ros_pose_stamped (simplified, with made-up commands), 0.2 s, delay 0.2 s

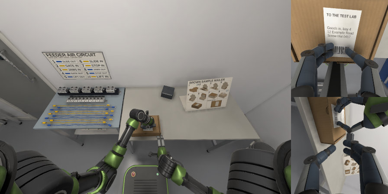R 327 -98 936, 91 4 -42, 42 2 91, 17, tips 0 -18 145, 12 17 146, -12 17 147. L 436 -19 893, 7 0 -100, -3 -100 0, 29, tips 0 24 145, 12 -22 147, -12 -23 146. Base. Head 0 52. Camera 103 0 1707, 62 0 -79, 0 -100 0
right_pose: {position: {x: 0.3274, y: -0.0975, z: 0.9357}, orientation: {x: 0.583, y: 0.608, z: 0.390, w: 0.372}}
right_gripper: {position: 0.0175}
right_thumb: {thumb_x: 0.0000, thumb_y: -0.0177, thumb_z: 0.1452}
right_index: {index_x: 0.0115, index_y: 0.0172, index_z: 0.1463}
right_middle: {middle_x: -0.0115, middle_y: 0.0165, middle_z: 0.1469}
left_pose: {position: {x: 0.4362, y: -0.0195, z: 0.8935}, orientation: {x: -0.999, y: 0.017, z: -0.037, w: 0.000}}
left_gripper: {position: 0.0290}
left_thumb: {thumb_x: 0.0000, thumb_y: 0.0235, thumb_z: 0.1449}
left_index: {index_x: 0.0115, index_y: -0.0224, index_z: 0.1466}
left_middle: {middle_x: -0.0115, middle_y: -0.0228, middle_z: 0.1458}
base: {forward: 0.0000, left: 0.0000, turn_left: 0.000}
head: {pan: -0.001, tilt: 0.909}

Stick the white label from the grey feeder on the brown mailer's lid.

right_pose: {position: {x: 0.3296, y: -0.0981, z: 0.9350}, orientation: {x: 0.584, y: 0.608, z: 0.389, w: 0.371}}
right_gripper: {position: 0.0434}
right_thumb: {thumb_x: 0.0000, thumb_y: -0.0307, thumb_z: 0.1452}
right_index: {index_x: 0.0115, index_y: 0.0302, index_z: 0.1463}
right_middle: {middle_x: -0.0115, middle_y: 0.0295, middle_z: 0.1459}
left_pose: {position: {x: 0.4386, y: -0.0059, z: 0.9308}, orientation: {x: -0.999, y: 0.017, z: -0.038, w: 0.001}}
left_gripper: {position: 0.0767}
left_thumb: {thumb_x: 0.0000, thumb_y: 0.0476, thumb_z: 0.1448}
left_index: {index_x: 0.0115, index_y: -0.0454, index_z: 0.1467}
left_middle: {middle_x: -0.0115, middle_y: -0.0475, middle_z: 0.1467}
base: {forward: 0.0000, left: -0.0001, turn_left: 0.000}
head: {pan: -0.003, tilt: 0.910}
